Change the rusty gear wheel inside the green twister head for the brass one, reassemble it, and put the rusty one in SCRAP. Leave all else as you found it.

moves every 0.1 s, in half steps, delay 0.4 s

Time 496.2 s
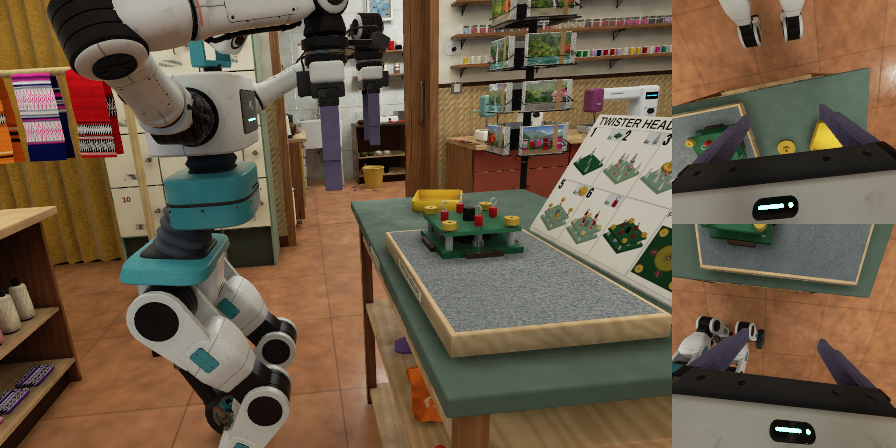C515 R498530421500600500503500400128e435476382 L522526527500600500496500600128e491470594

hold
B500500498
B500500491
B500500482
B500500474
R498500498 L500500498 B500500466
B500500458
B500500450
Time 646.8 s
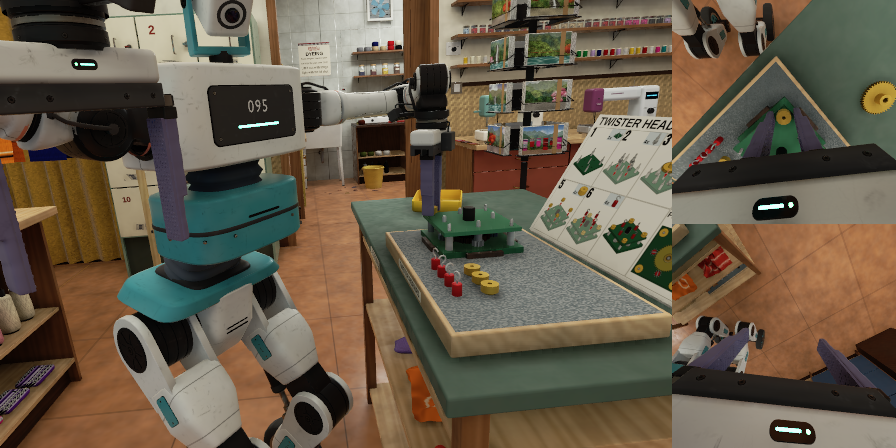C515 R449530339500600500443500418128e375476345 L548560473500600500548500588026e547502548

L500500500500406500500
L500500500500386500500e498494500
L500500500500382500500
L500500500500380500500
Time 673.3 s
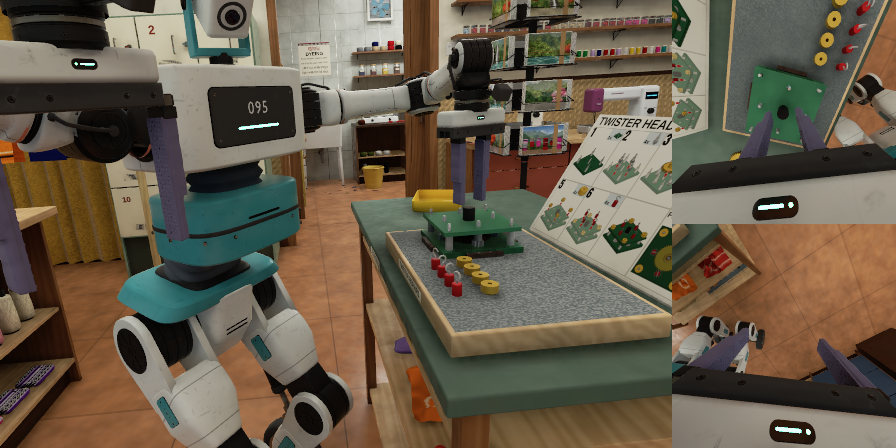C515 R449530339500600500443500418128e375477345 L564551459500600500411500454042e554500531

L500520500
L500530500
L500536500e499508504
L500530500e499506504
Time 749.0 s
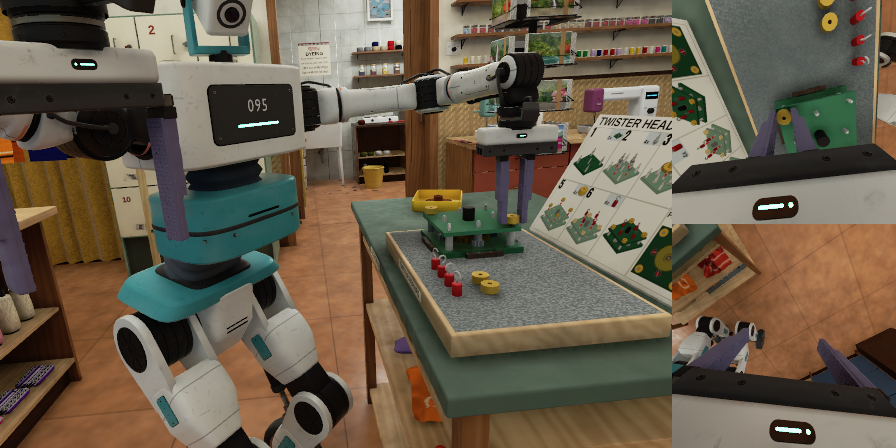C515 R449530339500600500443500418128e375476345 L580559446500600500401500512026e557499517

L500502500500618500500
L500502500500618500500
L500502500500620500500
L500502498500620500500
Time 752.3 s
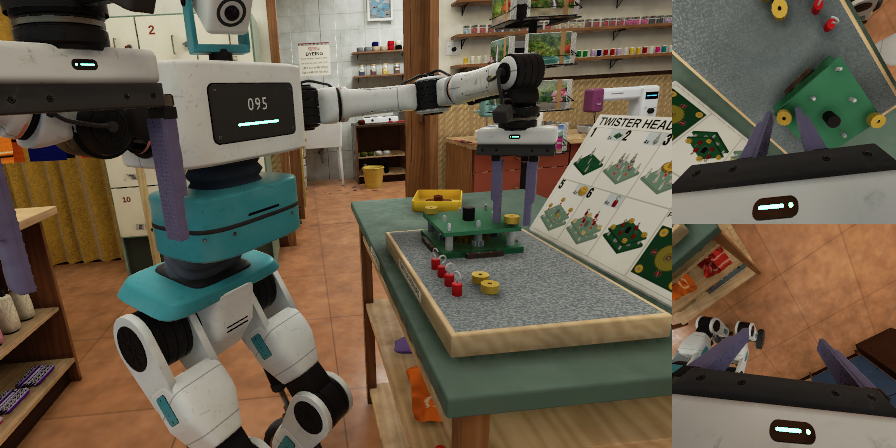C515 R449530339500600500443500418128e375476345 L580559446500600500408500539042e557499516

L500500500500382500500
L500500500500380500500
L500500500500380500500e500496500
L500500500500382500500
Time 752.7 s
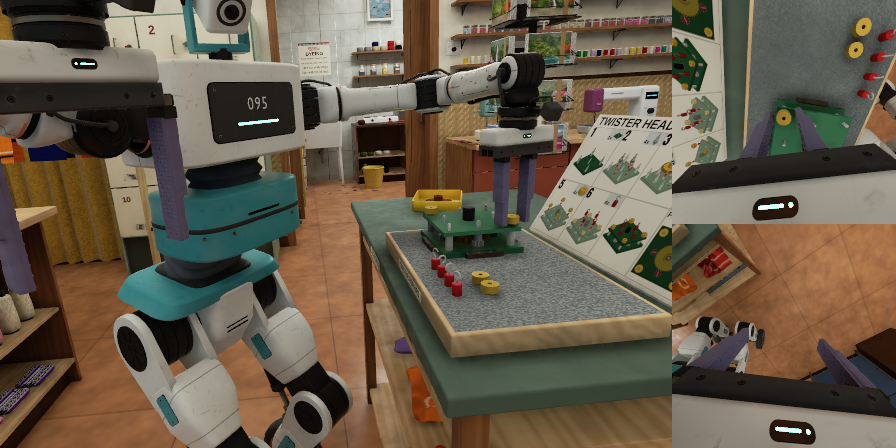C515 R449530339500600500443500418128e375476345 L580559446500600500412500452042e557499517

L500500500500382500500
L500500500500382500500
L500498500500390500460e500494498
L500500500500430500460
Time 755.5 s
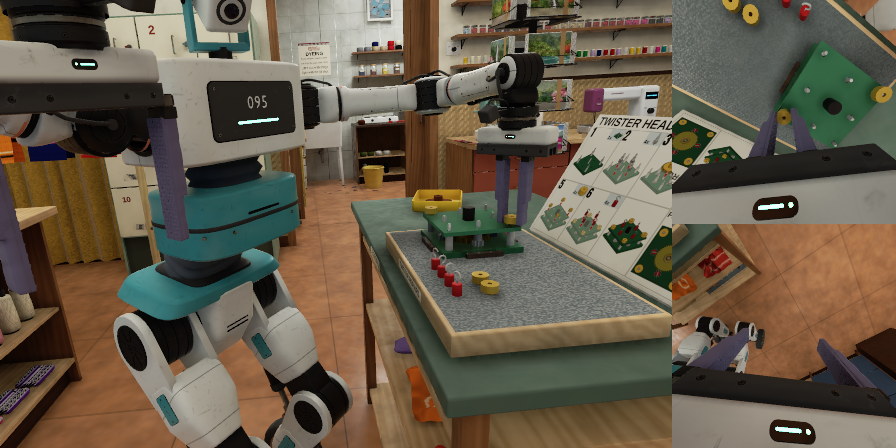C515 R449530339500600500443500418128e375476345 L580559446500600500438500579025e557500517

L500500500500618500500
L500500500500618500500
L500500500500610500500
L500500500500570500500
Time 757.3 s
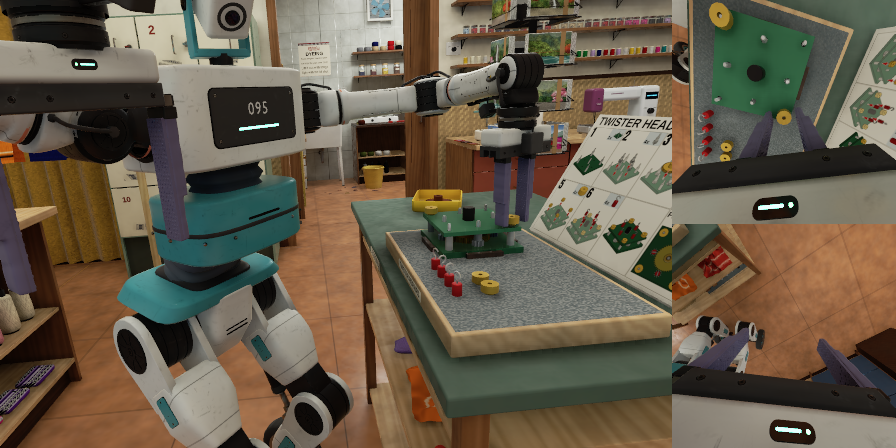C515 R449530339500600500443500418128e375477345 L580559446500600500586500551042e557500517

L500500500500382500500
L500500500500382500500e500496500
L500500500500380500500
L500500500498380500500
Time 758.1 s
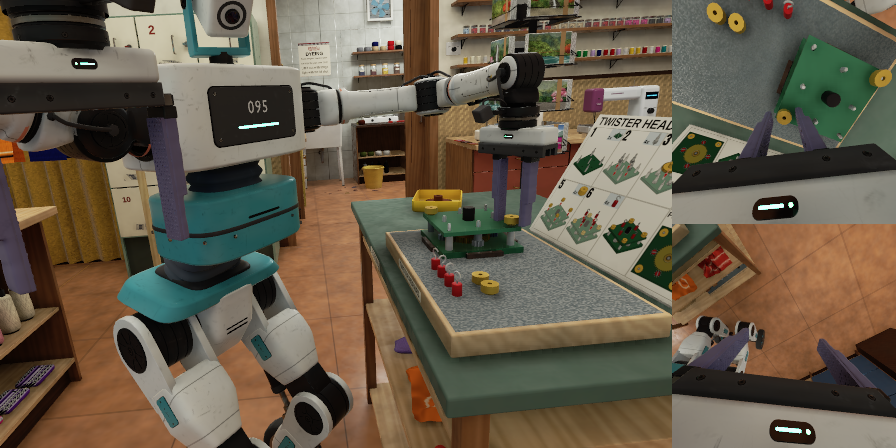C515 R449530339500600500443500418128e375477345 L580559446500600500442500582042e557500516

L500500500500382500500
L500500500500380500500e500496498
L500500500500380500500
L500500500500382500500
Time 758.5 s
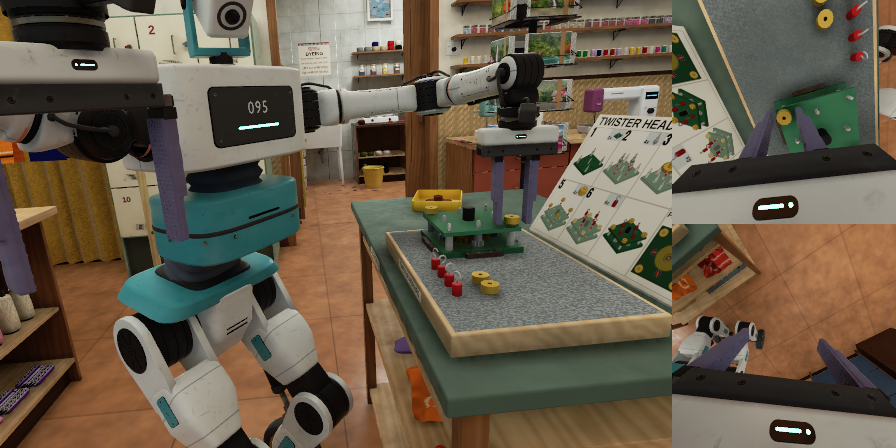C515 R449530339500600500443500418128e375477345 L580559446500600500400500495042e557500517

L500500500500382500500
L500500500500382500500e500494500
L500500500500382500500
L500500500500382500500
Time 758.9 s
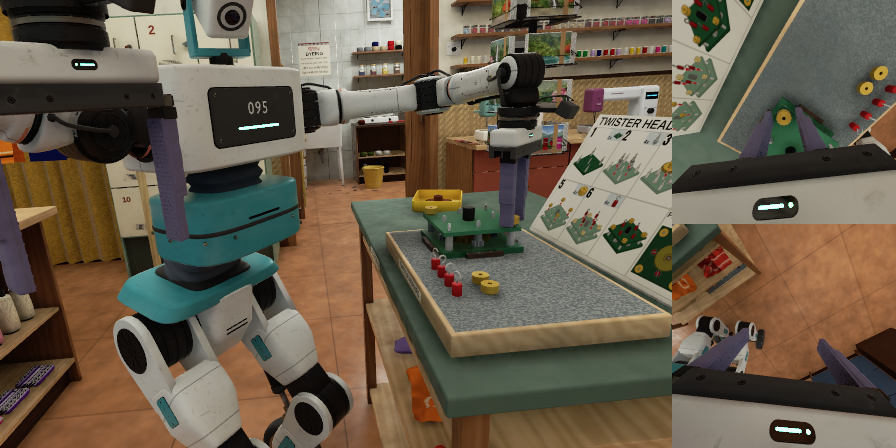C515 R449530339500600500443500418128e375477345 L580559445500600500442500418042e557499516

L500500502500388500460
L500500500500430500460
L500500500502476500460
L500500500502498500461
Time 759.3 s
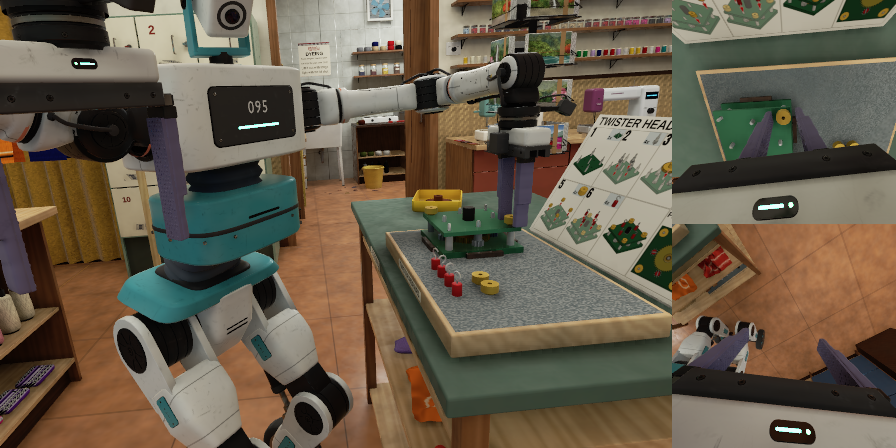C515 R449530339500600500443500418128e375477345 L580559445500600500527500404042e557499517

hold
hold
L500500500500508500500
L500500500500550500500
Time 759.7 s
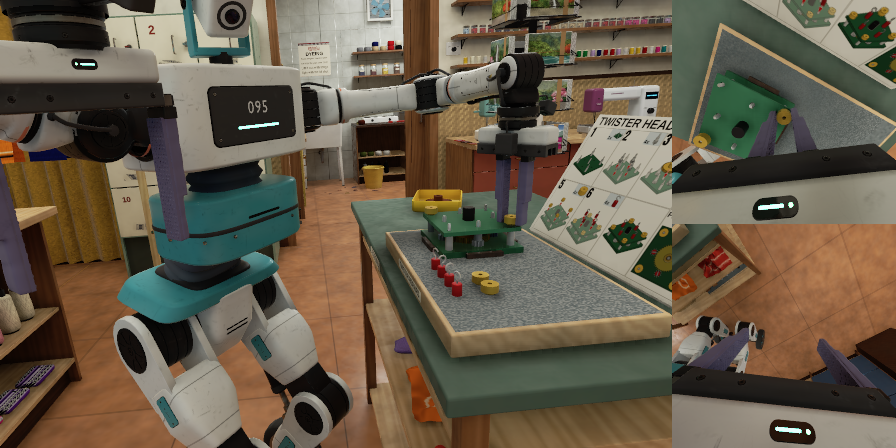C515 R449530339500600500443500418128e375477345 L580559446500600500565500424026e557499517

L500500500500594500500
L500500498500614500500
L500500498500618500500e500496498
L500500500500620500500
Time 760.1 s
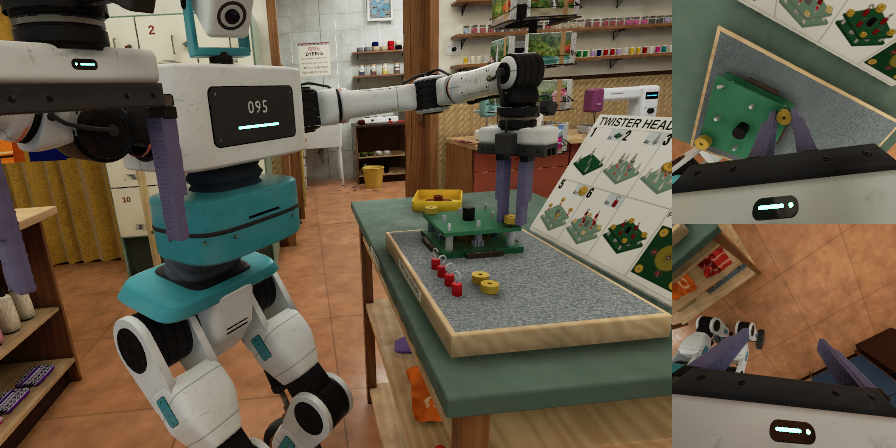C515 R449530339500600500443500418128e375477345 L580559446500600500559500419026e557499517

L500500500500620500500
L500500500500618500500
L500500498500618500500
L500500498500618500500
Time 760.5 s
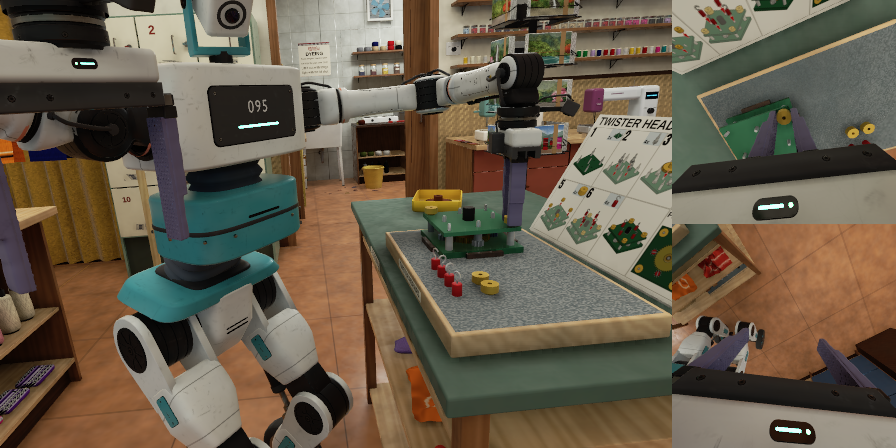C515 R449530339500600500443500418128e375477345 L580559446500600500478500403026e557499517

L500500498500620500500
L500500500500620500500
L500500500500618500500
L500500498500618500500e500498498
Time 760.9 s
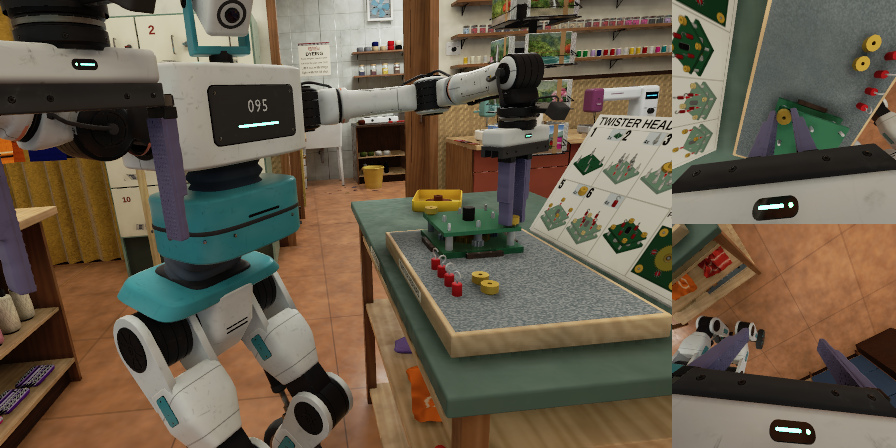C515 R449530339500600500443500418128e375477345 L580559446500600500410500457026e557500517

L500500498500620500500
L500500498500620500500
L500500500500618500500
L500500500500618500500
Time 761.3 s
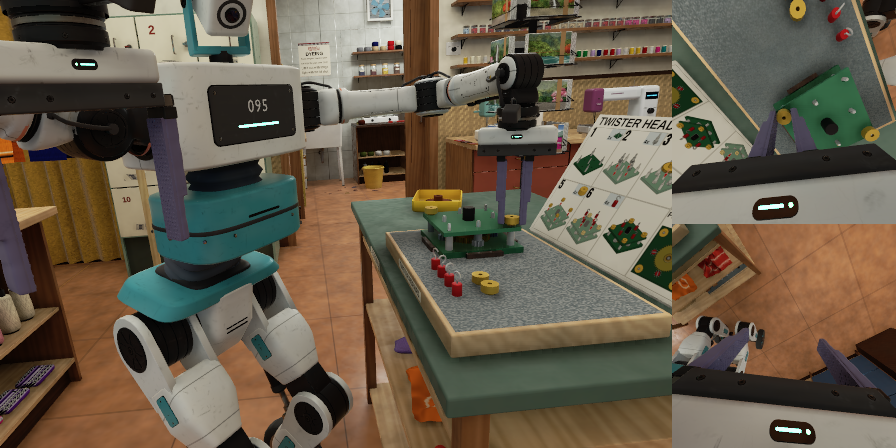C515 R449530339500600500443500418128e375477345 L580559446500600500410500544026e557500517

L500500500500618500500
L500500498500620500500
L500500498500620500500e498494498
L500500498500618500500
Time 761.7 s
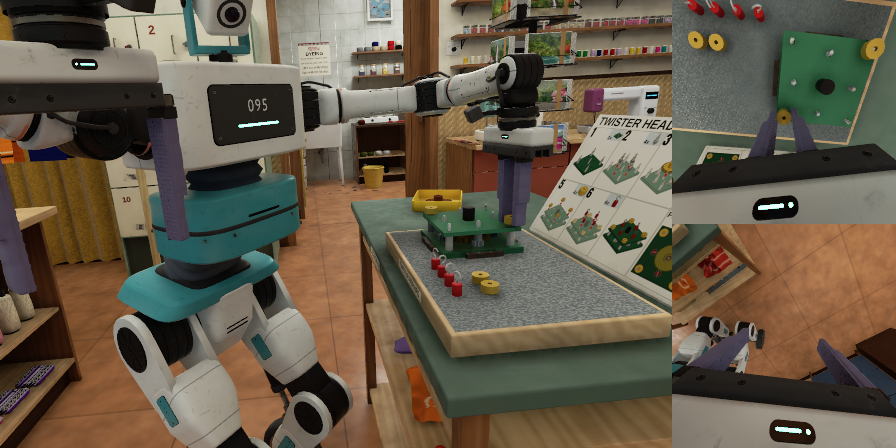C515 R449530339500600500443500418128e375476345 L580559446500600500478500598026e557500517

L500500500500610500500
L500500500500570500500
hold
L500500498500504500500
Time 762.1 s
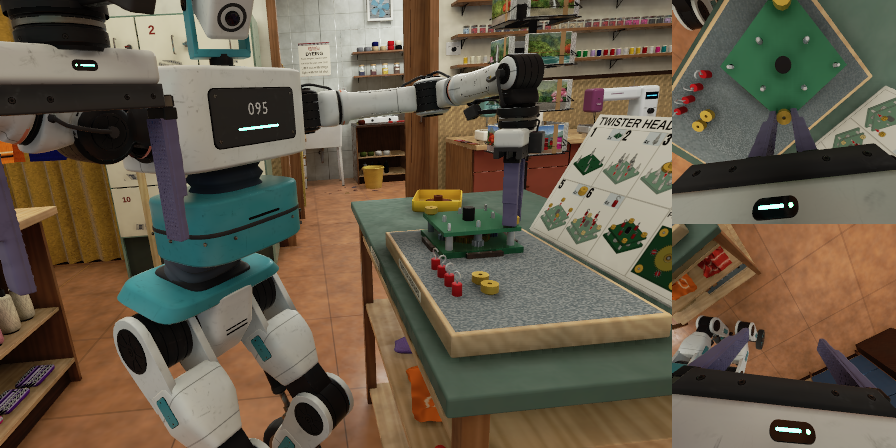C515 R449530339500600500443500418128e375477345 L580559446500600500554500584026e557500517

hold
hold
L500500500500500500516
hold
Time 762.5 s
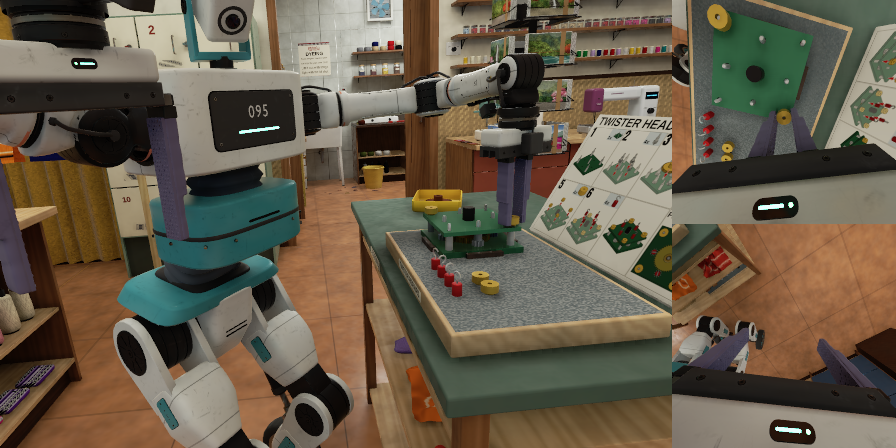C515 R449530339500600500443500418128e376477346 L580559446500600500589500545026e557501517

hold
hold
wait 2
L500500500500490500500
L500500500500450500500
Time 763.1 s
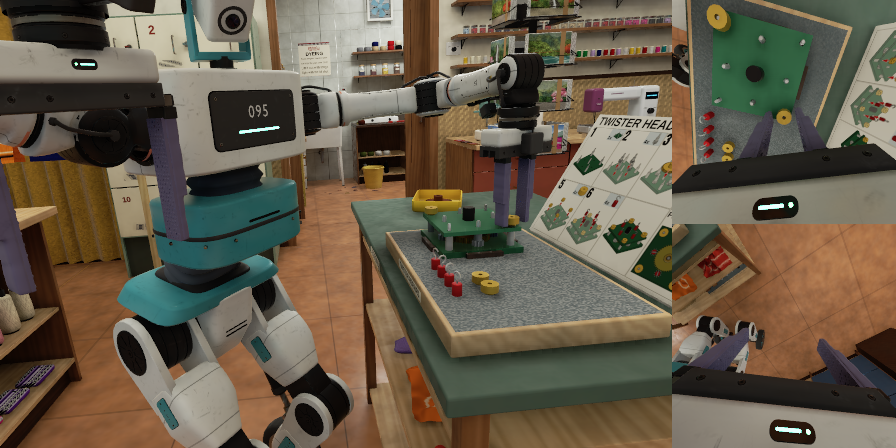C515 R449530339500600500443500418128e376477346 L580559446500600500590500544042e557501517

L500500500500406500500
L500500500500386500500
L500500500500382500500
L500500500500380500500
L500500500500380500500
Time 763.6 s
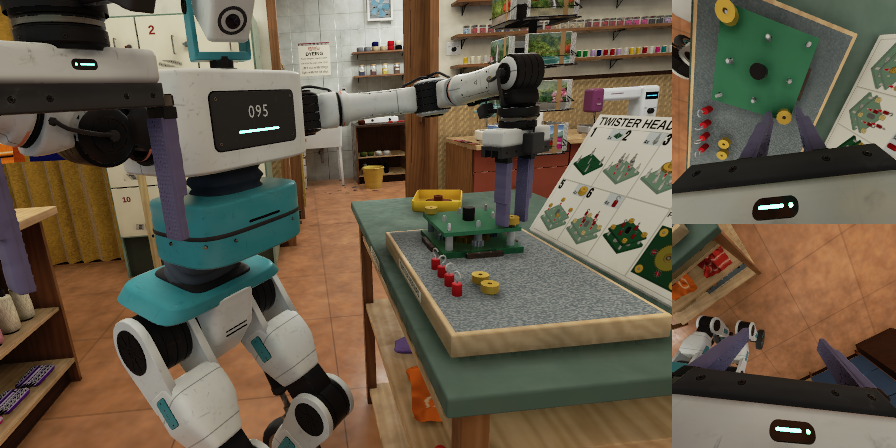C515 R449530339500600500443500418128e376477346 L580559446500600500581500558042e557501517

L500500500500382500500e500494498
L500500500500382500500
L500500500500382500500
L500500500500382500500
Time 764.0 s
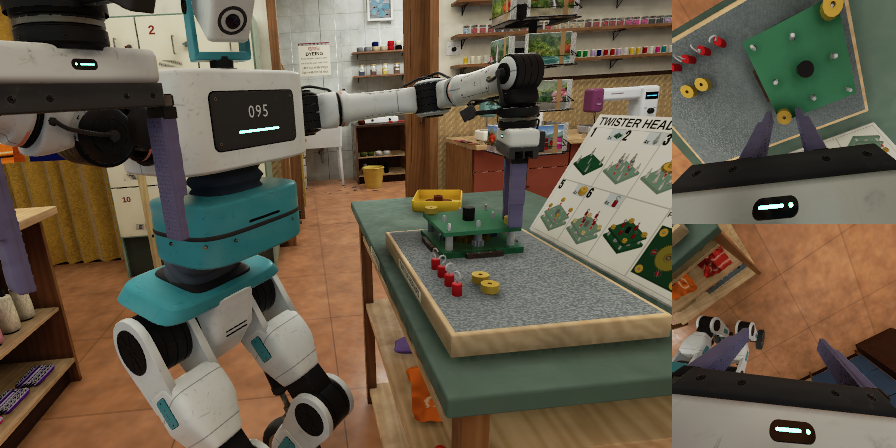C515 R449530339500600500443500418128e376477346 L580559446500600500506500600042e557501517

L500500500500380500500
L500500500500380500500e500496502
L500500500500382500500
L500502500500382500500
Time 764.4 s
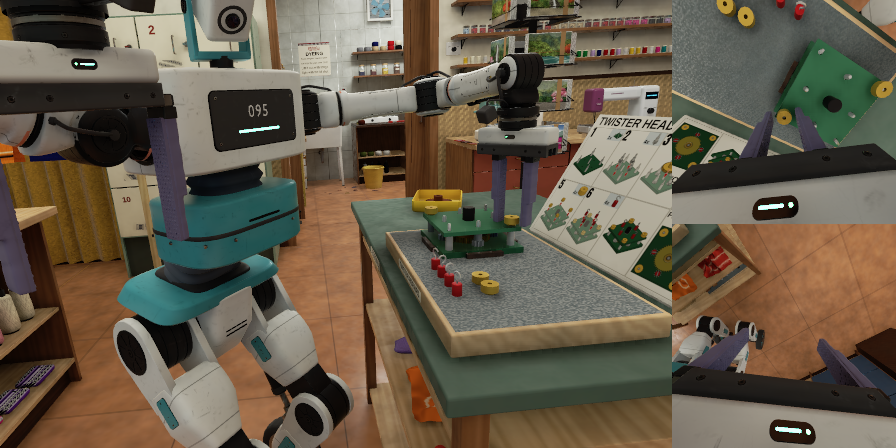C515 R449530339500600500443500418128e376477346 L580559446500600500426500567042e557500516

L500502500500382498500
L500500500500382498500e497490506
L500498500498380500500
L500498500500380500500
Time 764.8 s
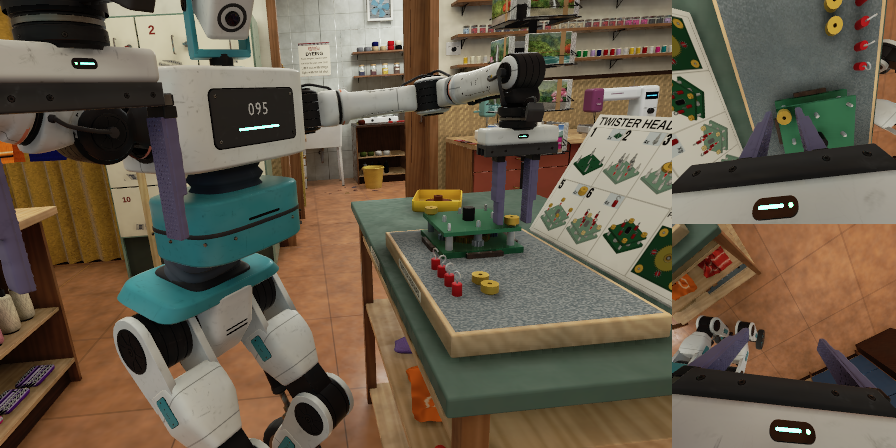C515 R449530339500600500443500418128e375477345 L580559446500600500401500484042e557500516

L500498500500382500500
L500500500500382500500
L500500500500382500500
L500500500500390500460
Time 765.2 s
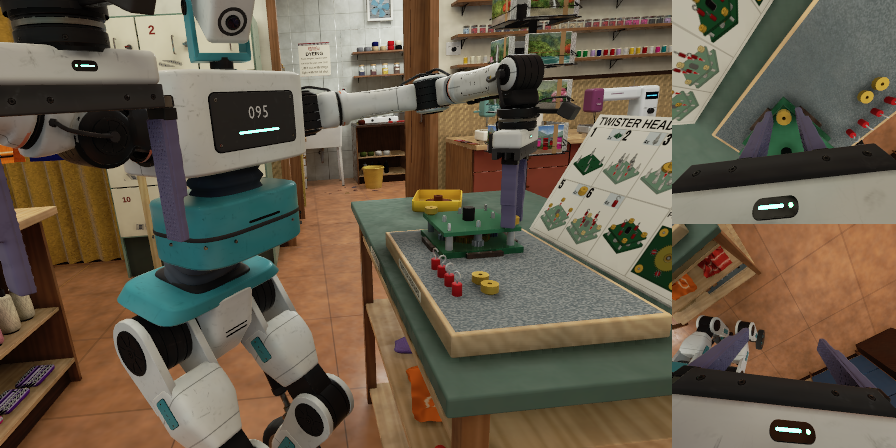C515 R449530339500600500443500418128e376478346 L580560446500600500452500412042e557499517

L500500500500430500460
L500500500500476500460
hold
L500500500500500500469
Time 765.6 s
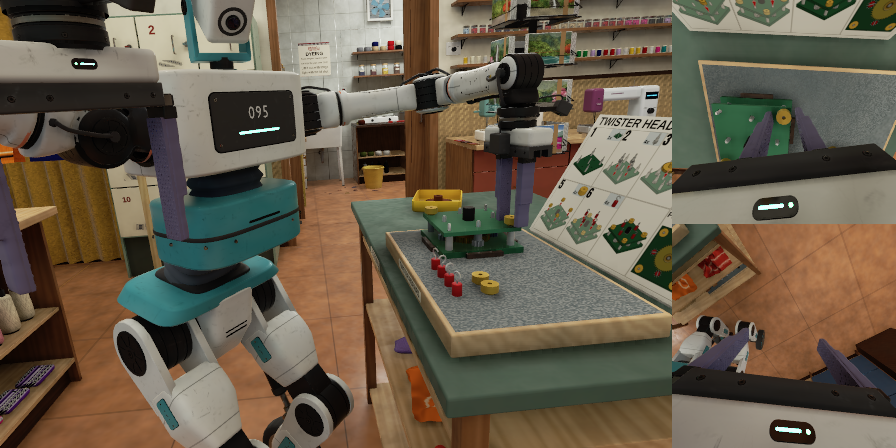C515 R449530339500600500443500418128e376478346 L580559446500600500538500408042e557499517

hold
L500500500500508500500
L500500500500550500500
L500500500500594500500
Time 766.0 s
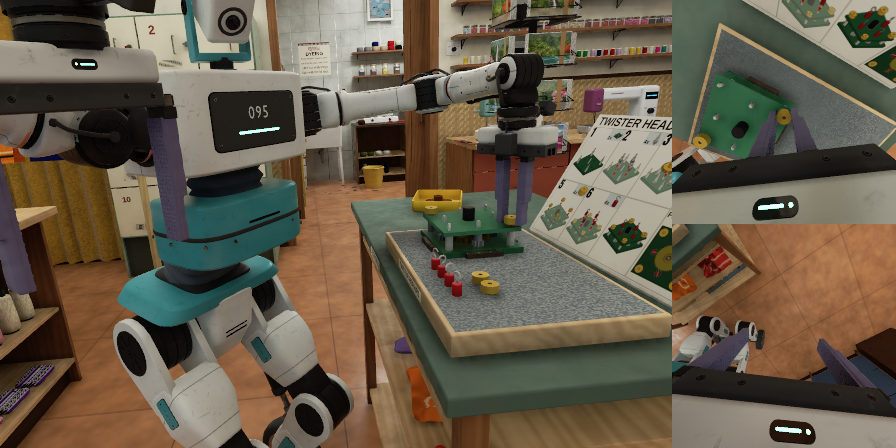C515 R449530339500600500443500418128e376478346 L580559446500600500565500424026e557499517

L500500500500616500500e500494498
L500500500500620500500
L500500500500618500500
L500500498500618500500
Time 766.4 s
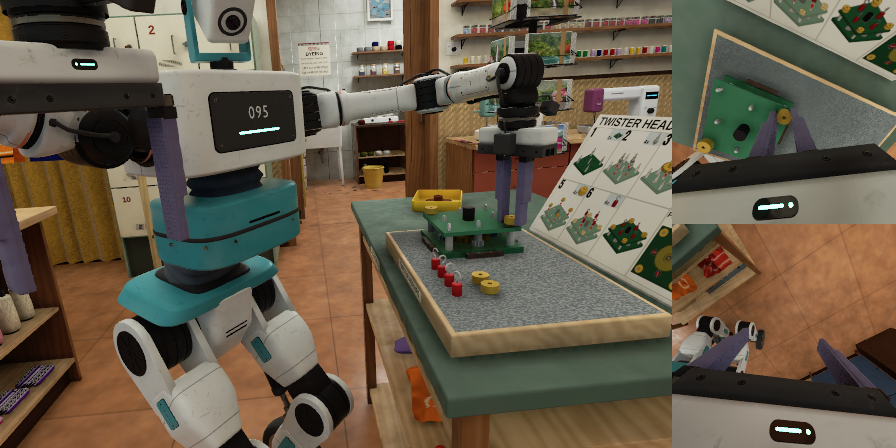C515 R449530339500600500443500418128e376478346 L580559446500600500552500414025e557499517

L500500498500618500500
L500500498500618500500
L500502498500620500500
L500502498500620500500
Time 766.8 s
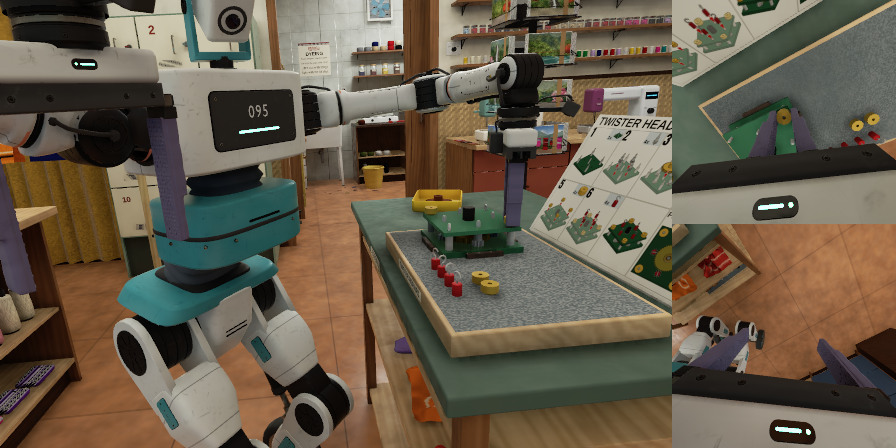C515 R449530339500600500443500418128e376477346 L580559446500600500467500406025e557499517

L500500498500620500500
L500500498500618500500e500498498
L500500498500618500500
L500500498500620500500
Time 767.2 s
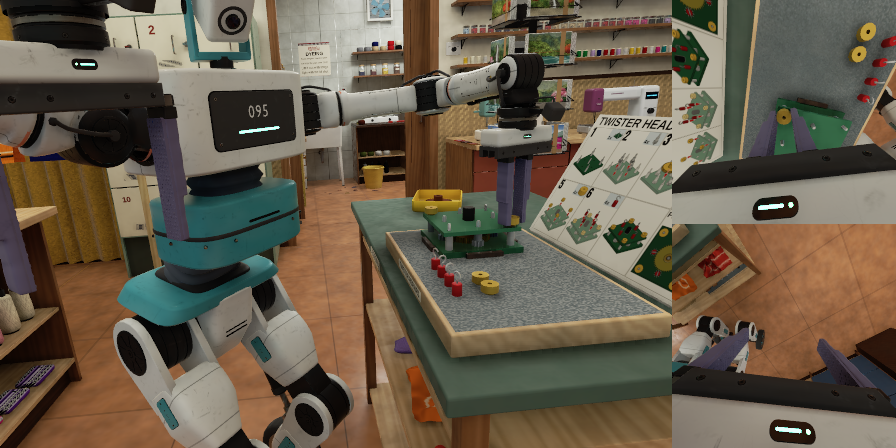C515 R449530339500600500443500418128e376477346 L580559446500600500405500467025e557500517

L500500498500620500500
L500500498500618500500
L500500498500618500500
L500500498500620500500e500498498
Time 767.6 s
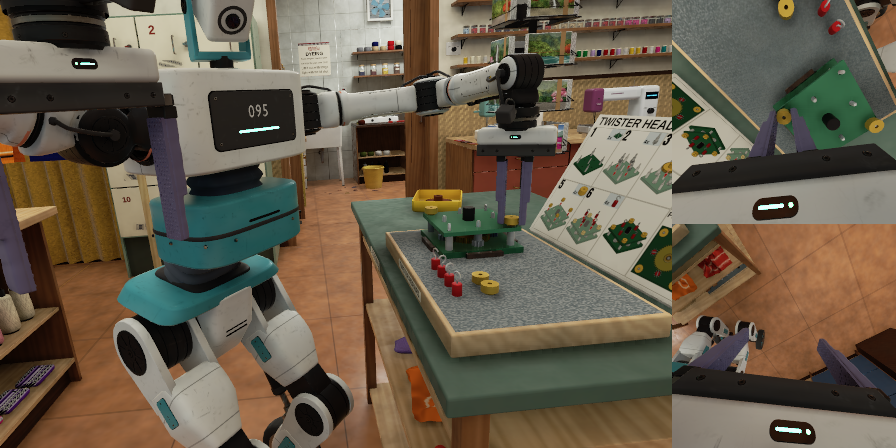C515 R449530339500600500443500418128e376477346 L580559446500600500416500554025e557500517

L498500500500620500500
L500500500500618500500
L500500500500618500500
L500500500500610500500
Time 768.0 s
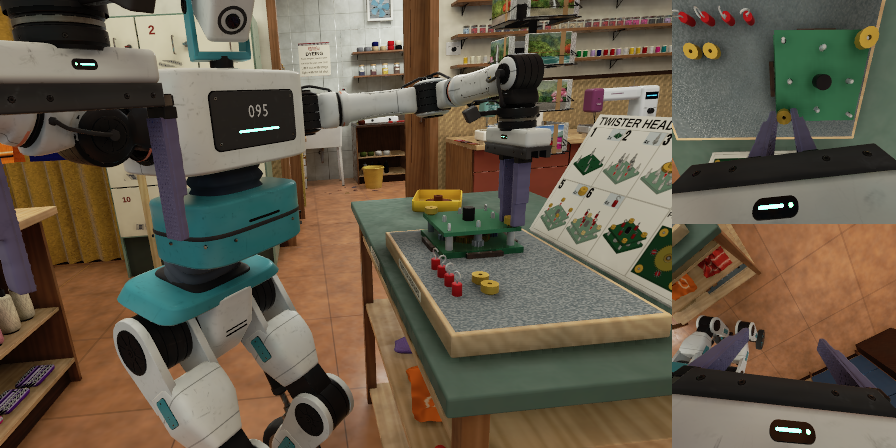C515 R449530339500600500443500418128e376477346 L580560446500600500478500598025e557501517

L500500500500570500500
hold
hold
hold
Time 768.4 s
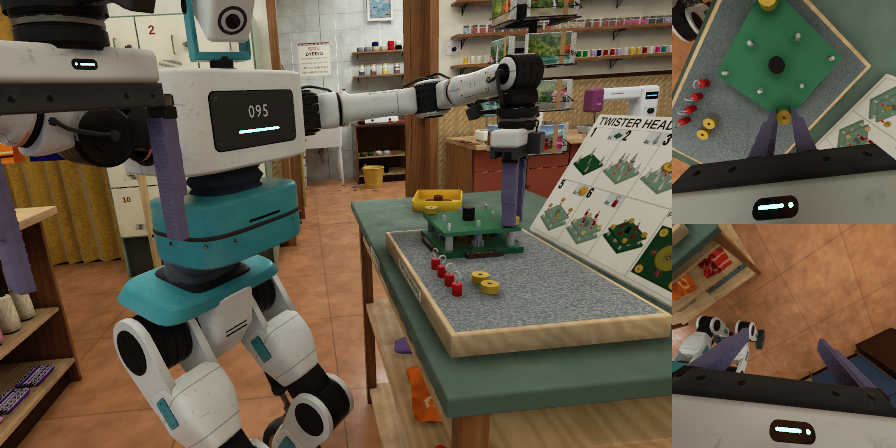C515 R449530339500600500443500418128e376477346 L580560446500600500571500570025e557501517

L500500500500500500517
hold
hold
hold
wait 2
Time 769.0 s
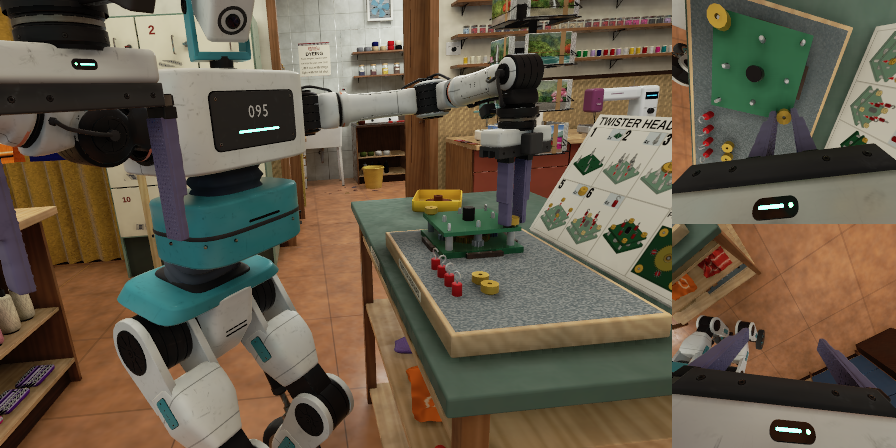C515 R449530339500600500443500418128e376477346 L580560446500600500589500545025e557502517

L500500500500474500500
L500500500500430500500e500494498
L500500500500398500500
L500500500500388500500
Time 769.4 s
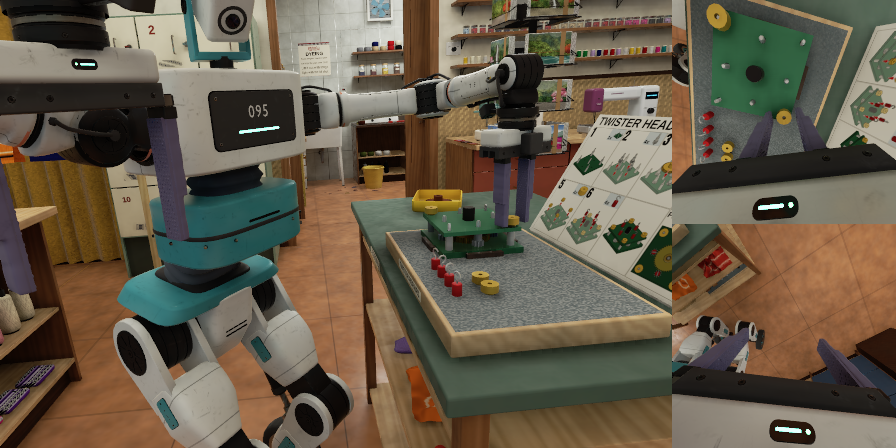C515 R449530339500600500443500418128e376477346 L580560446500600500589500545042e557502517

L498502500500388502500
L500502500500388502500
L500500500500388500500e500494498
L500498500500386500500
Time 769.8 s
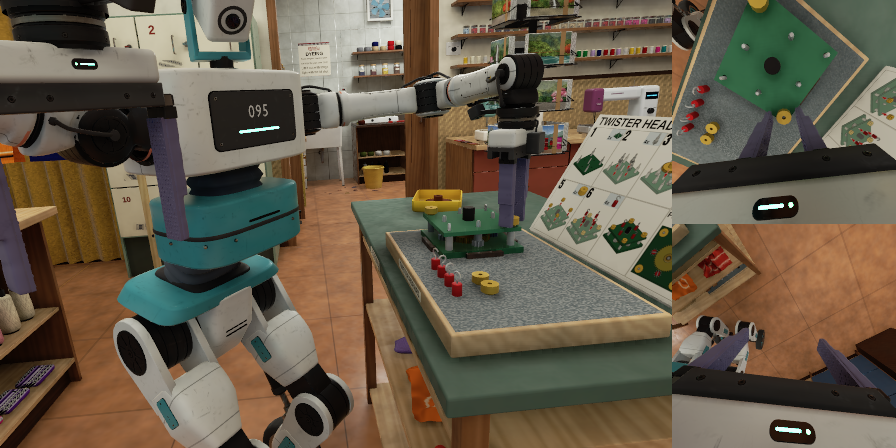C515 R449530339500600500443500418128e376477346 L580559446501600500560500580042e557501517

L500498500500386500500
L500500500500388500500
L500502500500388500500
L500502500500388500500e500496500
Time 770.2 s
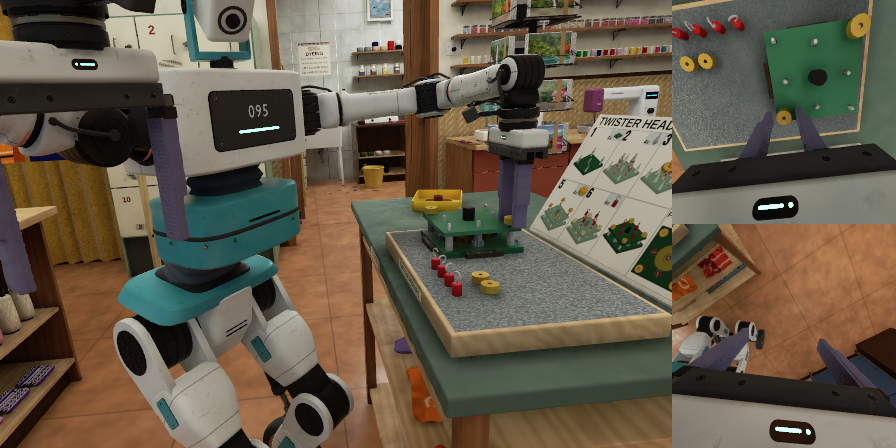C515 R449530339500600500443500418128e376477346 L580560446500600500480500598042e557501516

L500500500500388500500
L500498500500388498500
L500500500500386500500
L500500500500386500500
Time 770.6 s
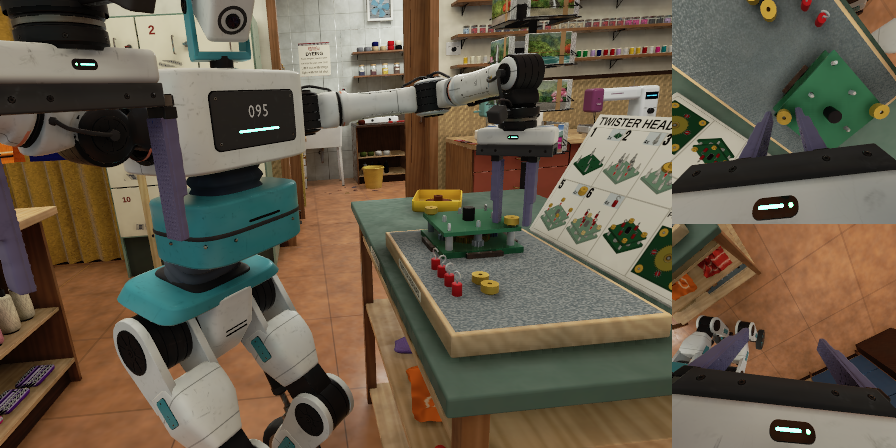C515 R449530339500600500443500418128e376477346 L580560446500600500413500549042e557501516

L500500500500388500500e500494498
L500500500500388500500
L500500500500388500500
L500500500500388500500
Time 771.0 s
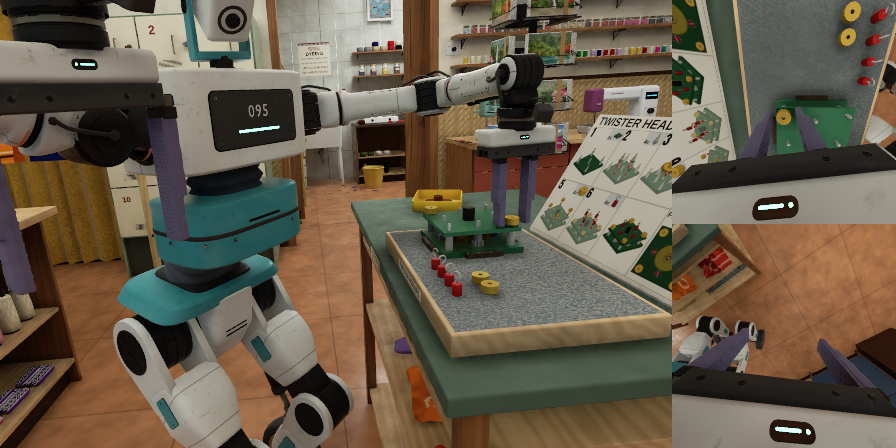C515 R449530339500600500443500418128e376477346 L580560446500600500406500466042e557500517

L500500500500388500500
L500500500500386500500e500494498
L500500500500386500500
L500500500500388500500
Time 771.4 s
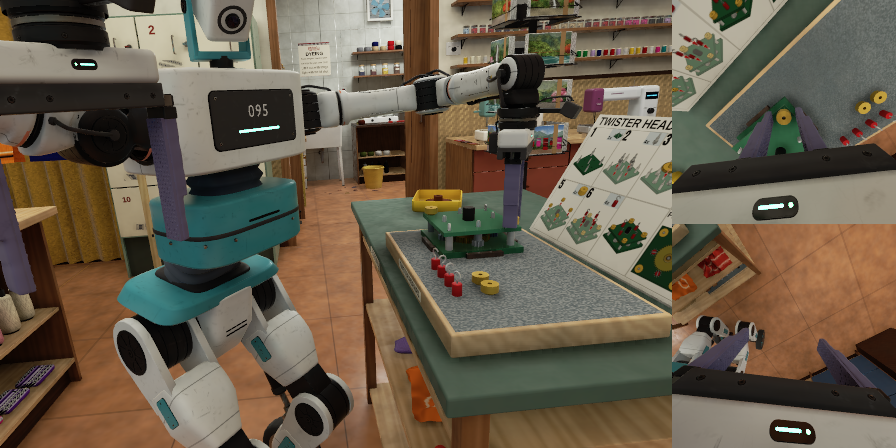C515 R449530339500600500443500418128e376477346 L580560446500600500454500411042e557499517

L500500500502388500500
L500500500502388500500
L500500500500412500460
L500500500500458500460
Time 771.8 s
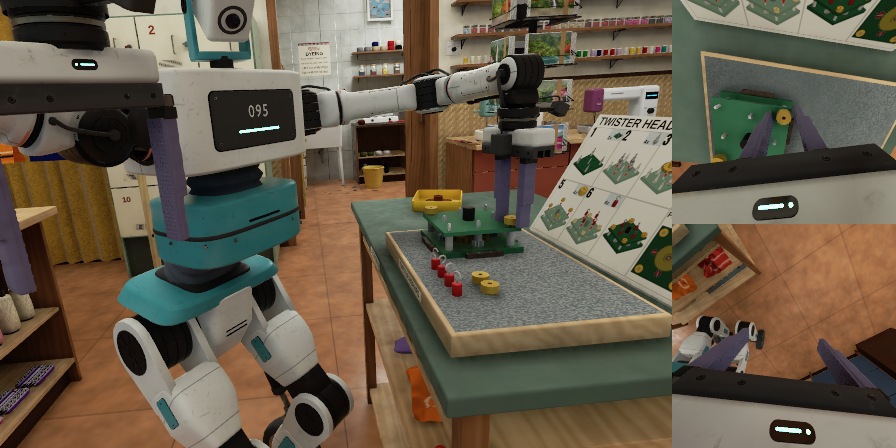C515 R449530339500600500443500418128e376477346 L580560446500600500537500407042e557499517

L500500500500490500460
hold
L500500500500500500474
hold
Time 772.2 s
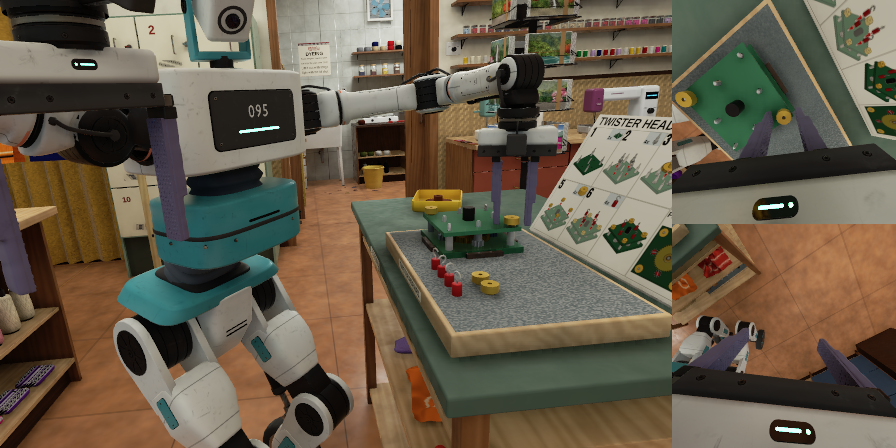C515 R449530339500600500443500418128e376477346 L580560446500600500595500470042e557499517

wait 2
L500500500500550500500e500496498
L500500500500598500500
L500500500500616500500
L500500500500616500500
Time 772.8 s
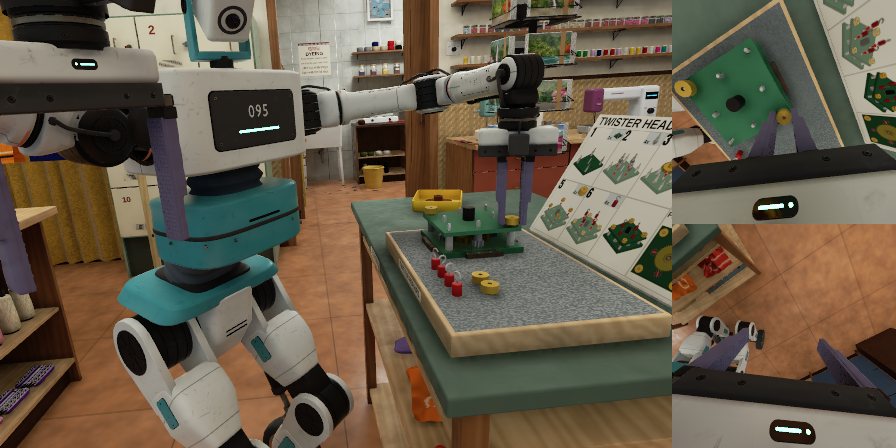C515 R449530339500600500443500418128e376477346 L580560446500600500597500474026e557499517

L500500500500616500500
L500500500500616500500
L500500500500616500500e500498498
L500500500500618500500
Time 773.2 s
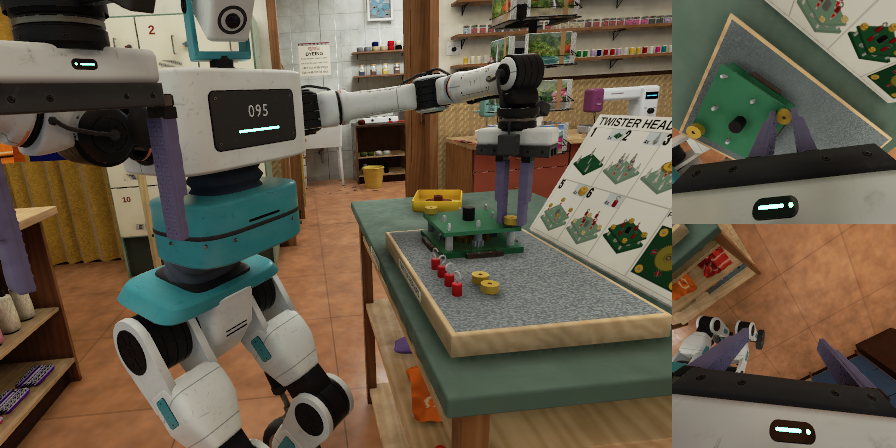C515 R449530339500600500443500418128e376477346 L580560446500600500566500425026e557499517

L500500498500618500500
L500500498500616500500
L500500498500616500500
L500500498500616500500
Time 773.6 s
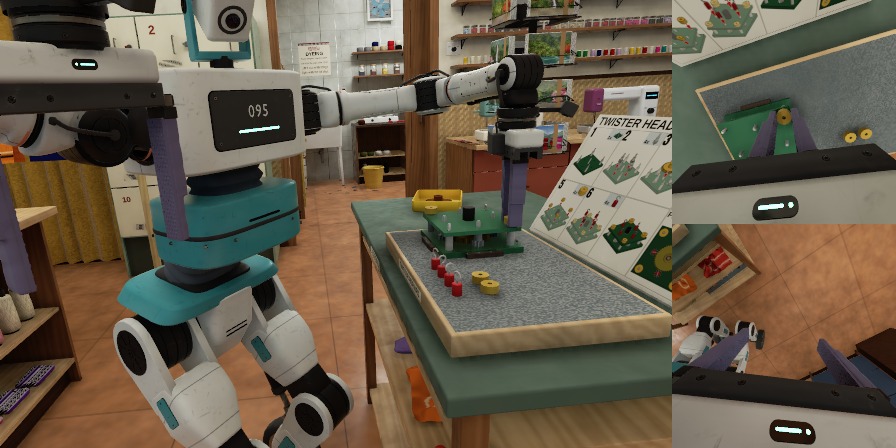C515 R449530339500600500443500418128e376477346 L580560446500600500485500401026e557499517

L500500498500616500500e500496498
L500500498500618500500
L500500498500618500500
L500500498500616500500
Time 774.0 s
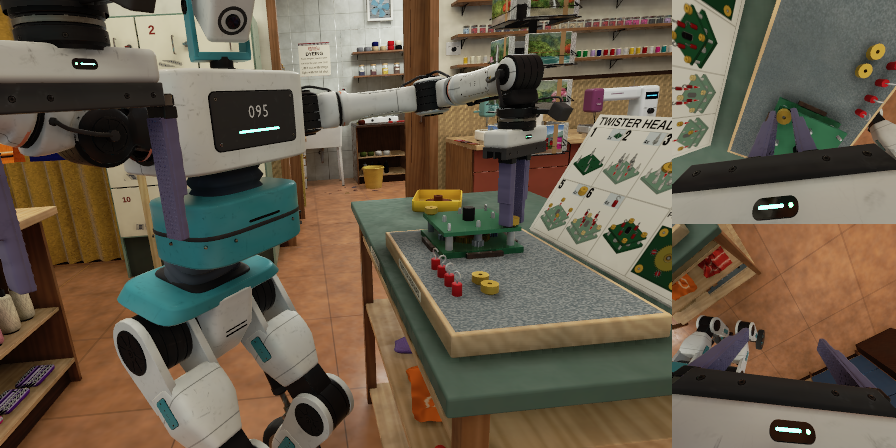C515 R449530339500600500443500418128e376477346 L580560446500600500414500449026e557500517

L500500498500616500500
L498500498500618500500
L498500498500618500500
L498500498500616500500
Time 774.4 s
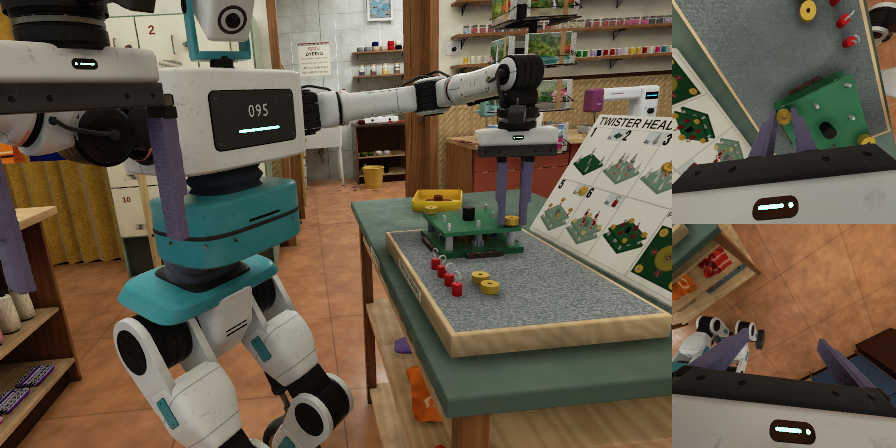C515 R449530339500600500443500418128e376477346 L580560446500600500406500534026e557500517

L498500498500616500500e500496498
L498500500500618500500
L498500500500618500500
L500500500500610500500
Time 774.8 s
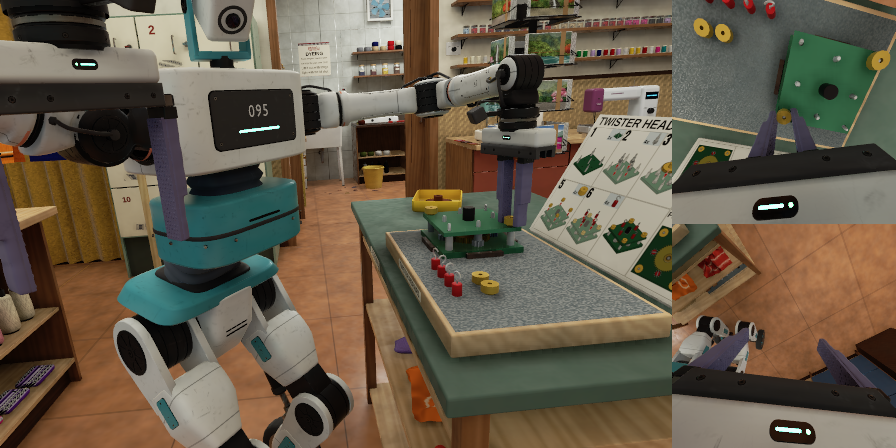C515 R449530339500600500443500418128e376477346 L581560446500600500467500594026e557501517

L500500498500570500500
hold
hold
hold
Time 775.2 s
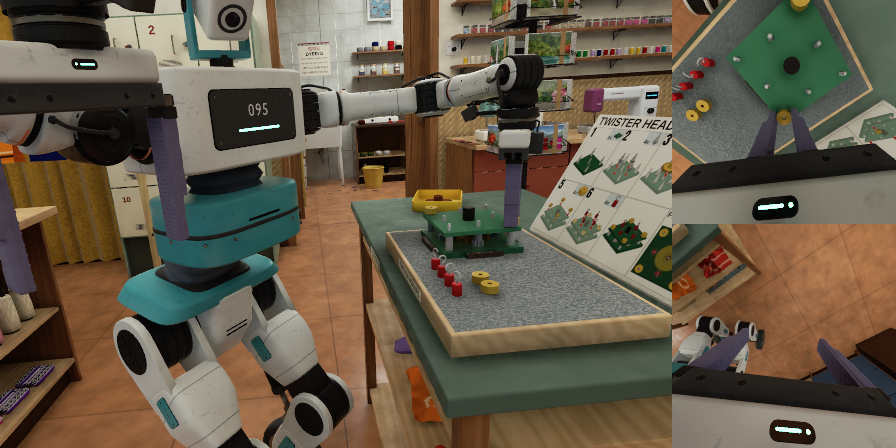C515 R449530339500600500443500418128e375477346 L580560446500600500551500586026e557501517

L500500500500504500517
hold
hold
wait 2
L500500500
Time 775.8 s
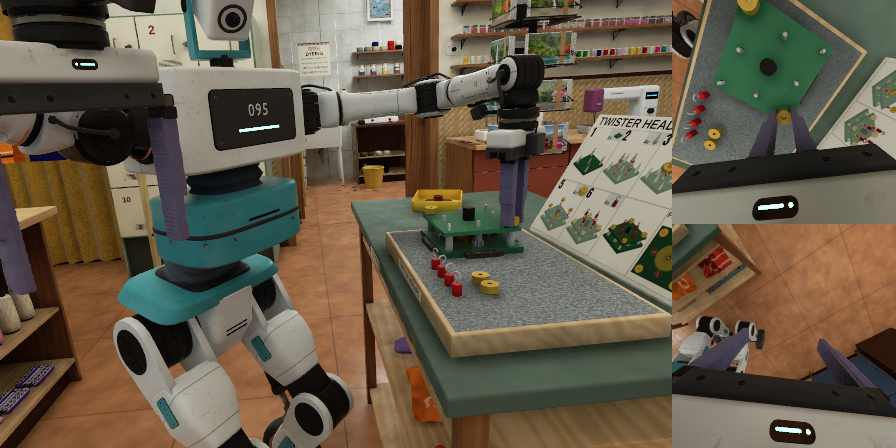C515 R449530339500600500443500418128e375477346 L580560446500600500574500567025e557501516

hold
hold
L500484500
L498468498500498500500
